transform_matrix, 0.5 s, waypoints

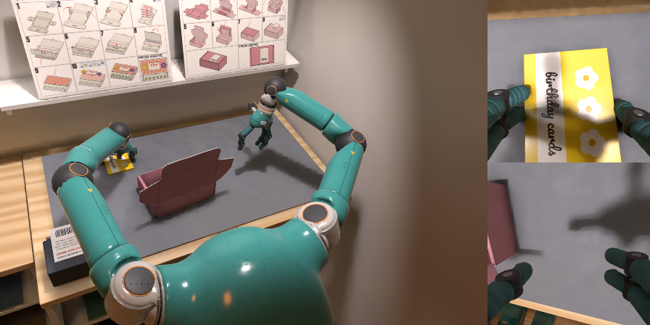R 536 -288 157, -2 24 -97, 11 -96 -24, 70, tips 0 -44 146, 12 43 147, -12 43 146. L 756 143 29, 47 2 -88, -7 -100 -6, 84, tips 0 53 145, 12 -45 146, -12 -51 147. Base. Camera -293 276 1024, 60 -40 -69, -44 -89 13
right matrix: 0.993 0.113 -0.021 0.536 0.115 -0.965 0.237 -0.288 0.007 -0.238 -0.971 0.157; gripper: 0.070; thumb: 0.000 -0.044 0.146; index: 0.012 0.043 0.147; middle: -0.012 0.043 0.146
left matrix: 0.881 -0.074 0.467 0.756 -0.095 -0.995 0.022 0.143 0.463 -0.064 -0.884 0.029; gripper: 0.084; thumb: 0.000 0.053 0.145; index: 0.012 -0.045 0.146; middle: -0.012 -0.051 0.147
base: 0.000 0.000 0.000

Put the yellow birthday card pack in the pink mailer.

right matrix: 0.993 0.114 -0.021 0.536 0.115 -0.965 0.237 -0.288 0.007 -0.238 -0.971 0.157; middle: -0.012 0.042 0.146
left matrix: 0.881 -0.075 0.466 0.703 -0.098 -0.995 0.026 0.186 0.462 -0.069 -0.884 0.029; gripper: 0.063; thumb: 0.000 0.044 0.145; index: 0.012 -0.037 0.146; middle: -0.012 -0.042 0.147
